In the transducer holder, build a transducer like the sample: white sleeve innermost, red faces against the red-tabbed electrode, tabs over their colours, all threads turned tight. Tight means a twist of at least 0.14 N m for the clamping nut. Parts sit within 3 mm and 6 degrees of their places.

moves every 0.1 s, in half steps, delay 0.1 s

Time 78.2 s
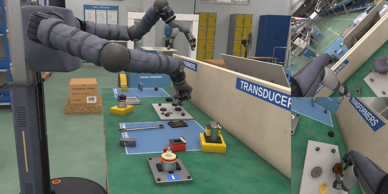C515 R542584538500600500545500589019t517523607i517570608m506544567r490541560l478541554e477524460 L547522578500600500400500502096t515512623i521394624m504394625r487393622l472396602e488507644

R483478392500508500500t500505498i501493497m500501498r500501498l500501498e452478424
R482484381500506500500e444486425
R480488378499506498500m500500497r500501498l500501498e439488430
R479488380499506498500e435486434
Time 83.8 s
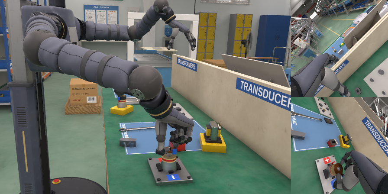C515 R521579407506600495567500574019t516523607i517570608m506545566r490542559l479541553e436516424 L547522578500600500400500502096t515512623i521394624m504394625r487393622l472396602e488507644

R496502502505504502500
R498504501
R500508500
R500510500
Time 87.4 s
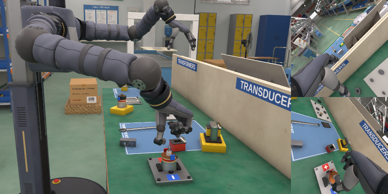C515 R522572418505600497570498571028t516517607i516577607m506543574r490540566l478539559e430513422 L547522578500600500400500502096t515512623i521394624m504394625r487393622l472396602e488507644

R513508630501502502500
R513512630
R513512630503502501500e521500505
R512510629
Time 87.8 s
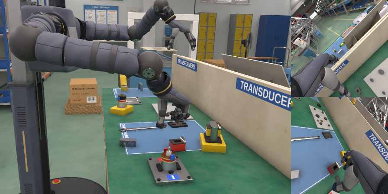C515 R525574447504600497571499571028t516517607i516577607m506543574r490540566l478539559e431513422 L547522578500600500400500502096t515512623i521394624m504394625r487393622l472396602e488507644

R512508629503502501500
R510512630501502502500
R512512629
R512510629503504501500
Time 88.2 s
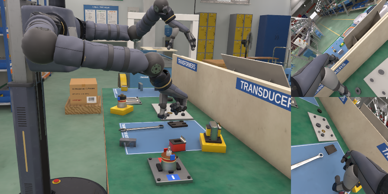C515 R527577475503600498572499570028t516517607i516577607m506543574r490540566l478539559e441516426 L547522578500600500400500502096t515512623i521394624m504394625r487393622l472396602e488507644

R512510629e565516534
R512510629e572518544
R513510630500502500500e574522552
R512512629501504502500e573524559
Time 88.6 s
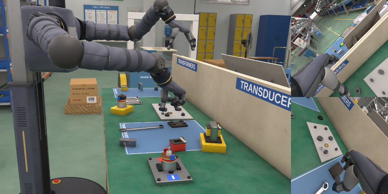C515 R530579504503600499573499569028t516517607i516577607m506543574r490540566l478539559e456520436 L547522578500600500400500502096t515512623i521394624m504394625r487393622l472396602e488507644

R512512629e573524568
R512510629500502500500
R512510629500502500500
R512510629
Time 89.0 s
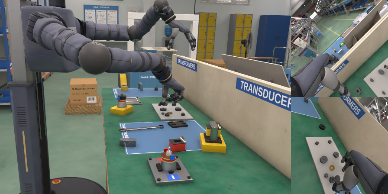C515 R533582533502600499574499567028t516517607i516577607m506543574r490540566l478539559e472526453 L547522578500600500400500502096t515512623i521394624m504394625r487393622l472396602e488507644

R512510629500502500500
R512510629501504502500e549516605
R511510627e542510609
R512510624502502499500e532510611
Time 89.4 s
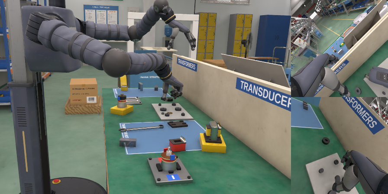C515 R536584562500600499575500566028t516517607i516577607m506543574r490540566l478539559e483530477 L547522578500600500400500502096t515512623i521394624m504394625r487393622l472396602e488507644

R511510618502502499500e522512612
R508508604e514506601
R506506573
R505504540
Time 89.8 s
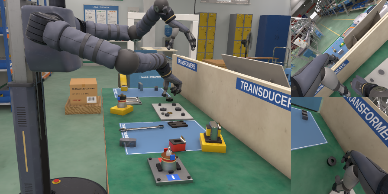C515 R538586586500600500576500565028t516517607i516577607m506543574r490540566l478539559e487531498 L547522578500600500400500502096t515512623i521394624m504394625r487393622l472396602e488507644

R503502514502502499500
hold
hold
hold
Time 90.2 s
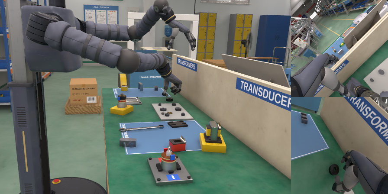C515 R538587590500600500577500564028t516517607i516577607m506543574r490540566l478539559e487532500 L547522578500600500400500502096t515512623i521394624m504394625r487393622l472396602e488507644

hold
R496506502i500499500
R496512505
R496520505498498501500
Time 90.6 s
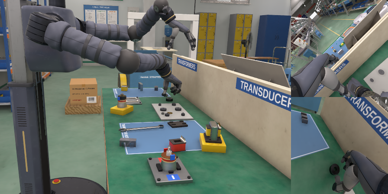C515 R538588590500600500577500564028t516517607i516577607m506543574r490540566l478539559e486533501 L547522578500600500400500502096t515512623i521394624m504394625r487393622l472396602e488507644

R497526504
R499524503
R498518501
hold
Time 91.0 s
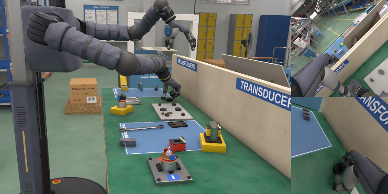C515 R537593591500600499576501565028t516517607i516577607m506543574r490540566l478539559e486535502 L547522578500600500400500502096t515512623i521394624m504394625r487393622l472396602e488507644

R500502500
R500500500
hold
Rt500505499i500496500
Ri501495500
Rt501505500i501495500
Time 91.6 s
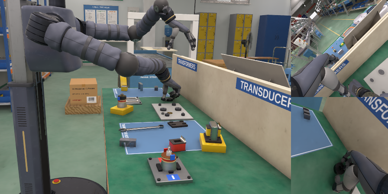C515 R537593591500600499576501565024t516520606i516574607m506543574r490540566l478539559e485535502 L547522578500600500400500502096t515512623i521394624m504394625r487393622l472396602e488507644

Ri501495500
Rt500497500i499500500
Rt499501499i500496498m500500499r500500499l500500499
Rt500507498i501492497m500500497r500500497l501501498
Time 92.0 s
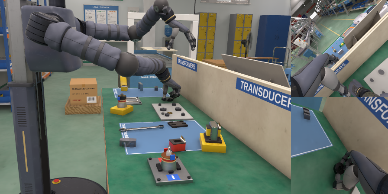C515 R537593591500600499576500565022t517520606i517571608m506543574r490540566l478539559e485535502 L547522578500600500400500502096t515512623i521394624m504394625r487393622l472396602e488507644

Rt501511497i502489496l501501497
R500498500m500500497r500500497
R500492500t501513497i502488496m500500497r500500497l500500498
R500484500m500500497r500500497l500500498
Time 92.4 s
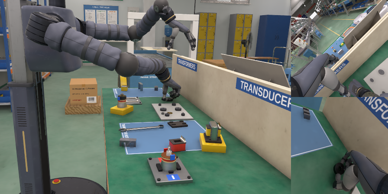C515 R537593591500600499576501565019t517522606i517569607m506543570r490540562l479540556e486535502 L547522578500600500400500502096t515512623i521394624m504394625r487393622l472396602e488507644

R500474496i502487495m500500497r500500497l500500498
R496468484m500500497r500500497l500501498
R494468449e504482442
R493470412t501513495m500500497r500501498l500501498e497482407
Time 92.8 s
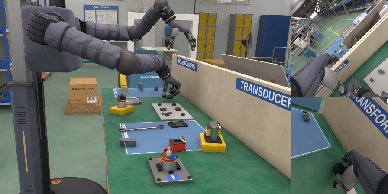C515 R537588588500600499576500565019t517522607i517569607m506544566r490540559l479540553e486532496 L547522578500600500400500502096t515512623i521394624m504394625r487393622l472396602e488507644

R490476384e485488388
R487484374e474490383
R488488371m500501499r499501499l500501499e465486383
R489490373e457486390
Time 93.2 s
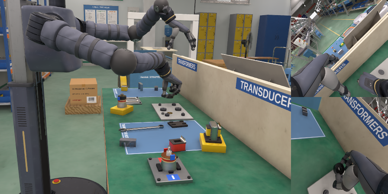C515 R535583563501600500576500565019t517523607i517569607m506544564r491541557l478541552e481529471 L547522577500600500400500502096t515512623i521394624m504394625r487393622l472396602e488507644

R489488373e451480395
R486488372i502487495m500501499r500502499e442480400
R486488372e437478408
R487490374e435474417
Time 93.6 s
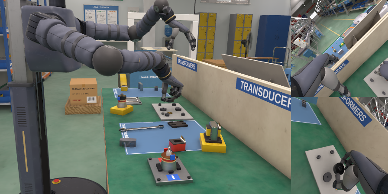C515 R532580534500600500576500565020t517523607i517569608m506545563r490542556l478542551e469525448 L547522578500600500400500502096t515512623i521394624m504394625r487393622l472396602e488507644

R489488373e432472425
R489488373e430474435
R489488373e427476441
R487490374e430478451
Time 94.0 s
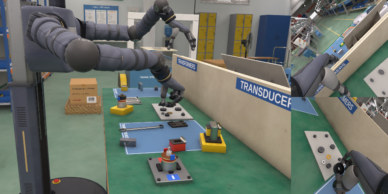C515 R530578506500600500576500565020t517523607i517569608m506545562r490543556l478542551e453519433 L547522578500600500400500502096t515512623i521394624m504394625r487393622l472396602e488507644

R487488374e431476457
R489488373
R489488373
R490488375
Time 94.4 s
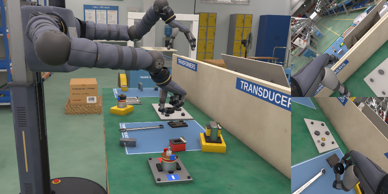C515 R527576478500600500576500565020t517523607i517569608m506545562r490543556l478542551e438515425 L547522578500600500400500502096t515512623i521394624m504394625r487393622l472396602e488507644

R489488373
R487488374
R488488376
R488490376
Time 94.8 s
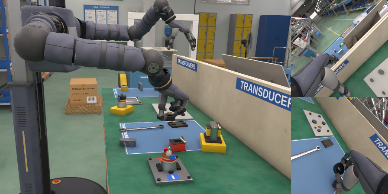C515 R524573449500600500576500565020t517523607i517569608m506545562r490543556l478542551e430513422 L547522578500600500400500502096t515512623i521394624m504394625r487393622l472396602e488507644

R489488373
R490490375e507494501
R489494382
R491498395
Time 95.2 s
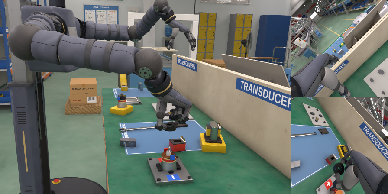C515 R522571421500600500576500565020t517523607i517569608m506545562r490543556l478542551e431512422 L547522578500600500400500502096t515512623i521394624m504394625r487393622l472396602e488507644

R493508429
R497516463
R499510485
hold
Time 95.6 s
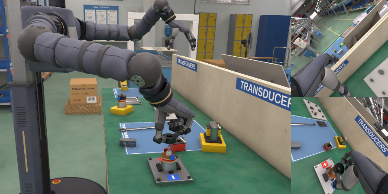C515 R521573408500600500576500565020t517523607i517569608m506545562r490543556l478542551e435514424 L547522578500600500400500502096t515512623i521394624m504394625r487393622l472396602e488507644

hold
R498500501
hold
hold
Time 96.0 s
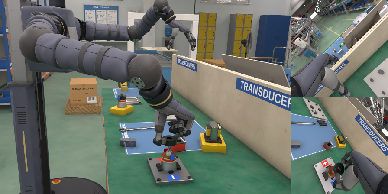C515 R520573408500600499576500565020t517523607i517569608m506545562r490543556l478542551e435514424 L547522578500600500400500502096t515512623i521394624m504394625r487393622l472396602e488507644

hold
R500500500
R499502498
R499506498
R500508500
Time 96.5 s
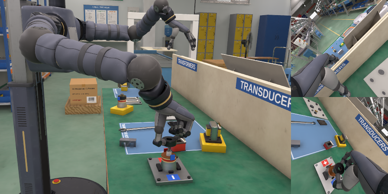C515 R520574407500600499576500565020t517523607i517569608m506545562r490543556l478542551e435514424 L547522578500600500400500502096t515512623i521394624m504394625r487393622l472396602e488507644

R498508501
R498508501
R500508500
R501508502
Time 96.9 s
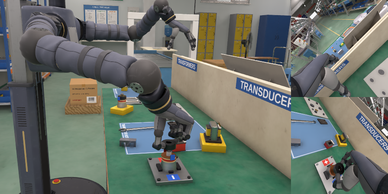C515 R520576407500600499576500565020t517523607i517569608m506545562r490543556l478542551e435515424 L547522578500600500400500502096t515512623i521394624m504394625r487393622l472396602e488507644

R501510502
R500510500
R500508500
R498508501
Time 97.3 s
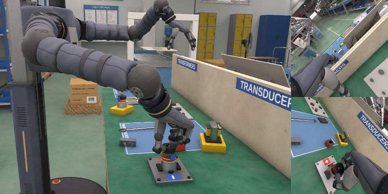C515 R520579407500600499576500565020t517523607i517569608m506545562r490543556l478542551e436516424 L547522578500600500400500502096t515512623i521394624m504394625r487393622l472396602e488507644

R498508501
R500508500
R500508500
R500510500
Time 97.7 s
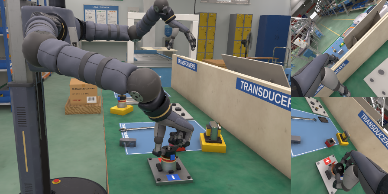C515 R520581407500600499576500565020t517523607i517569608m506545562r490543556l478542551e436517424 L547522578500600500400500502096t515512623i521394624m504394625r487393622l472396602e488507644

hold
R498502501
hold
hold
hold
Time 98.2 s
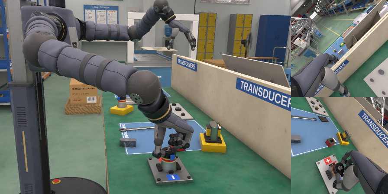C515 R520581407500600499576500565020t517523607i517570608m506545562r490543556l478542551e436517425 L547522578500600500400500502096t515512623i521394624m504394625r487393622l472396602e488507644

R500502500t500506498i501493498
Rt499500500i500499500
Rt500498500i500501500
Rt500497500i500503500
Rt499496500i500504500
Rt499495500i499506499m500499503r500499502l500499501
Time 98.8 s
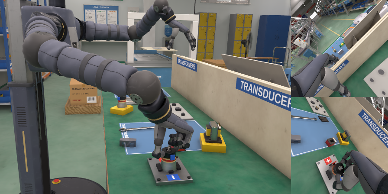C515 R520582407500600499576500565024t517520607i517572608m506545562r490543556l478542551e436517425 L547522578500600500400500502096t515512623i521394624m504394625r487393622l472396602e488507644

Rt499498500i499504500m500499506r500497503l501498505
Rt500499500r500499505l500499503
Rm500500506r500499503l501498503
Rm500500506r500500502l501498503
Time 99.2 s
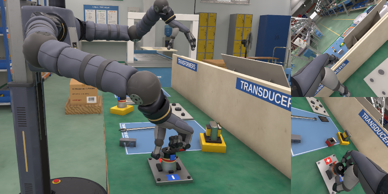C515 R520582407500600499576500565029t516517607i516577608m506544568r490541560l478540555e436517425 L547522578500600500400500502096t515512623i521394624m504394625r487393622l472396602e488507644

R500490500m500499505r500500502
R500476500r500500502
R502464517500504500500m500500501r500500502l500500502
R505456549500510500500r500500502
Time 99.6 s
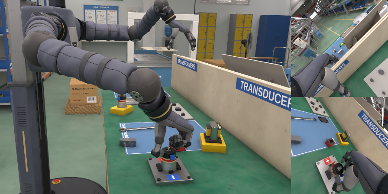C515 R520578408500600499576501565028t516517607i516577608m506543574r490541563l479538558e434515424 L547522578500600500400500502096t515512623i521394624m504394625r487393622l472396602e488507644

R506466582500518500500r500500502
R508488608500524500500r500500502l500501501
R510506621500528500500
R512512624502528499500
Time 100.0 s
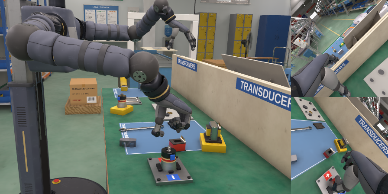C515 R522573427500600499585501552028t516517607i516577608m506544574r490541565l478539559e426511421 L547522578500600500400500502096t515512623i521394624m504394625r487393622l472396602e488507644

R513514626502528499500e507496501
R511514627503530501500e521502505
R513512626502530499500e534512509
R512516624502530499500e548520516
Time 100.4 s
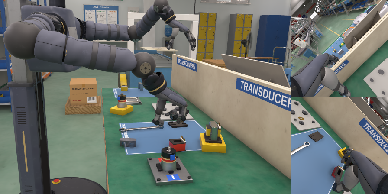C515 R525576455499600499595501533028t516517607i516577608m506544574r490541566l478539560e430512422 L547522578500600500400500502096t515512623i521394624m504394625r487393622l472396602e488507644

R512514624500528500500e561526523
R513512622500528500500e573532532
R513512622502530499500e580536542
R511514622502530499500
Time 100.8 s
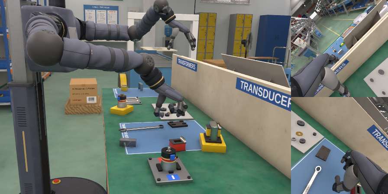C515 R528580482500600500599501512028t516517607i516577608m506544574r490541566l478539560e445519429 L547522578500600500400500502096t515512623i521394624m504394625r487393622l472396602e488507644

R512514624500530500500
R514514623500530500500
R512512620500528500500e587540590
R510512612500526500500e577532593
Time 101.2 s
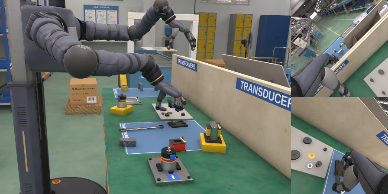C515 R530583510500600500599500489028t516517607i516577608m506544574r490541566l478539560e465529446 L547522578500600500400500502096t515512623i521394624m504394625r487393622l472396602e488507644

R508510590499522498500e558526583
R504506561500514500500e536516558
R503504532500508500500
R501502511
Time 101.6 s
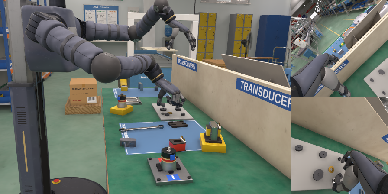C515 R532585527500600500597500475028t516517607i516577608m506544574r490541566l478539560e474533460 L547522578500600500400500502096t515512623i521394624m504394625r487393622l472396602e488507644

hold
hold
hold
hold
R500506500t501506500i501495500
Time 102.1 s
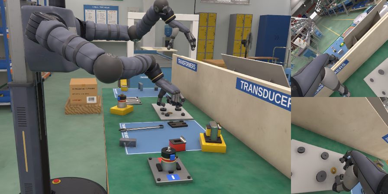C515 R532585528500600500597500475028t516517607i516577608m506544574r490541566l478539560e474533460 L547522578500600500400500502096t515512623i521394624m504394625r487393622l472396602e488507644

R499514503
R498524505i501495500
R498530505i500495500
R499528503
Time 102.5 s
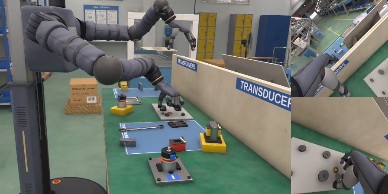C515 R532590529500600500597500475019t517523607i517570608m506544574r490541566l478539560e474536461 L547522578500600500400500502096t515512623i521394624m504394625r487393622l472396602e488507644

R500520500t500499500
Rt500501499i501496499
Rt500502500i500500499
Rt500503499i500497499
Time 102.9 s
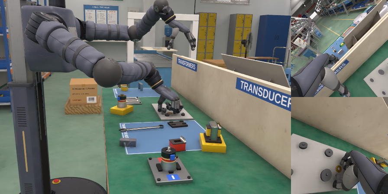C515 R532592529500600500597500475016t517524606i517567607m506544574r490541566l478539560e473537461 L547522578500600500400500502096t515512623i521394624m504394625r487393622l472396602e488507644

R500500500t500501500i500502500
hold
R500502500
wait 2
Rt501504500i500497501
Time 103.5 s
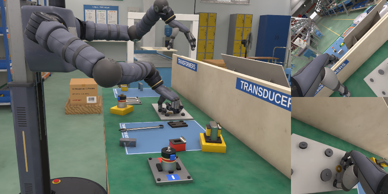C515 R532592529500600500597500475016t517525606i518568607m506544574r490541566l478539560e473537461 L547522578500600500400500502096t515512623i521394624m504394625r487393622l472396602e488507644

Rt501505500i500496501
hold
Ri501495500
Rt500502500i501495500
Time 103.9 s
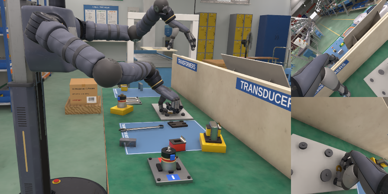C515 R532592529500600500597500475009t518530606i518565608m506544574r490541566l478539560e473537461 L547522578500600500400500502096t515512623i521394624m504394625r487393622l472396602e488507644

Ri501495500
Rt500500499i500498499
R498504501t500502498i500497498m500500497r500500497l501500497
hold
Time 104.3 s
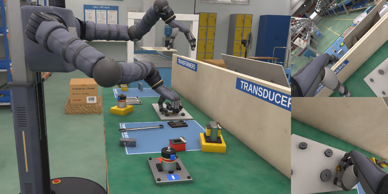C515 R532592529500600500597500475009t518529606i518563607m506544573r490541565l479539559e473537461 L547522578500600500400500502096t515512623i521394624m504394625r487393622l472396602e488507644

Rt500504499i500496499m500500497r500500497
Rm500500497r500500497l500500498
Ri501495499m500500497l500500498
Rm500500497r500500497l500501498
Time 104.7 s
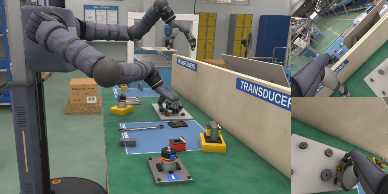C515 R532592529500600500597500475009t518530606i518564608m506544569r490541561l479539556e473537462 L547522578500600500400500502096t515512623i521394624m504394625r487393622l472396602e488507644

R500500500m500500497l501501498
R500494500
R500488500m500501498r500501498l500501498
R500476496500498500500
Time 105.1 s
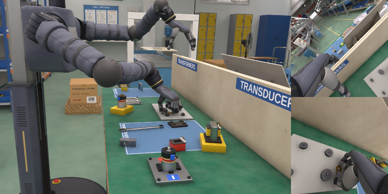C515 R532591529500600500597500475009t518530607i518563608m506544566r490541559l479541553e473537461 L547522578500600500400500502096t515512623i521394624m504394625r487393622l472396602e488507644

R497470486500496500500
R495468451500488500500
R493468416500480500500
R489472391500474500500e431458401
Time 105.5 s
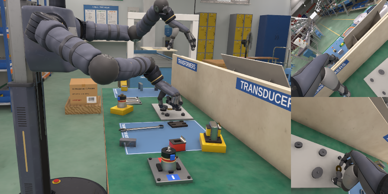C515 R531584519500600500599500483009t518530607i518563608m506545565r490541558l479541552e468532451 L547522578500600500400500502096t515512623i521394624m504394625r487393622l472396602e488507644

R488480380501470502500e418452401
R489484378501470502500e409452410
R488486380500470500500e410452425
R488486380500470500500
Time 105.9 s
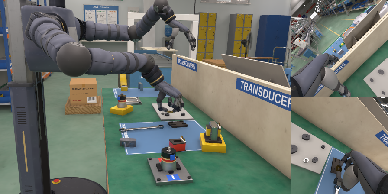C515 R528581492500600500600500507009t518530607i518563608m506545565r490541558l479541552e449521431 L547522578500600500400500502096t515512623i521394624m504394625r487393622l472396602e488507644

R489486378500470500500
R489486378500468500500
R489486378500468500500
R490484379500470500500
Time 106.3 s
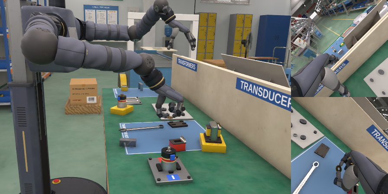C515 R526578464500600500596500530009t518530607i518563608m506545565r490541558l479541552e432513423 L547522578500600500400500502096t515512623i521394624m504394625r487393622l472396602e488507644

R488484380500470500500
R488486380500468500500
R488488380500468500500
R488486380500468500500
